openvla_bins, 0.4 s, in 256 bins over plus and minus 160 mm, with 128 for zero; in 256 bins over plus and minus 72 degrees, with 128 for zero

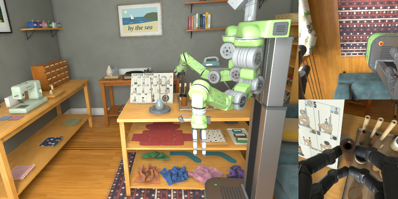R 269 -217 1998, -9 49 87, 98 -11 16, 14, tips 19 -14 146, 18 16 146, -18 6 143, -18 -6 143. L 224 203 1002, 5 95 30, 14 -31 94, 126, tips 18 74 147, 18 -74 147, -18 -74 147, -18 74 147. Base. Camera 685, -5 -95 -31

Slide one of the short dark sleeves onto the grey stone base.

79 104 75 127 129 129 0 128 128 128 128 128 128 128 128 128 128 128 128 128 128 128 128 128 128 255 128 128 128 128 128 128 128 128 128 128 128 128 128 128 128
